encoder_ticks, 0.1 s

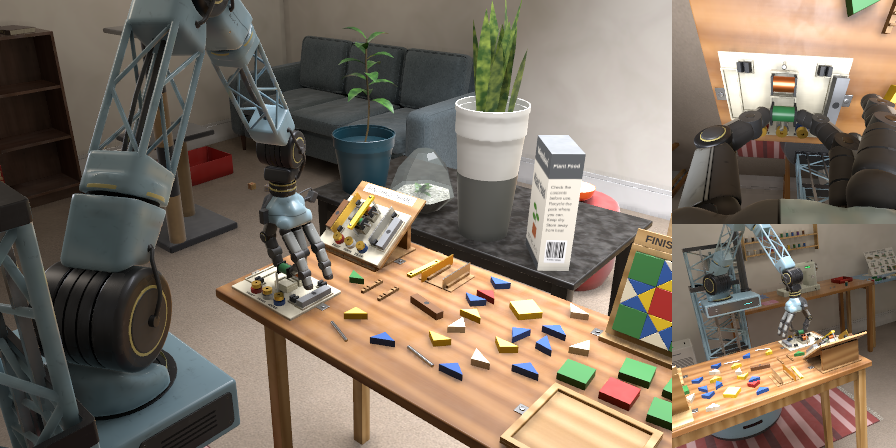R joints -30 34 -4 111 6 34 112, 605 289 76, 0 3 -100, 0 -100 -3, 32, tips 0 -30 176, 30 106 171, 0 26 178, -30 106 171. Torso joints 435. Base. Camera -211 -713 754, 64 65 -41, 71 -71 -2
1704,2434,2006,3315,2118,2436,3321,32,0,-30,176,30,106,171,0,26,178,-30,106,171,435,0,0,2048

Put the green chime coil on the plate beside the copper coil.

1706,2442,2010,3316,2122,2427,3319,18,0,-25,175,30,106,170,0,19,176,-30,105,171,434,0,0,2048
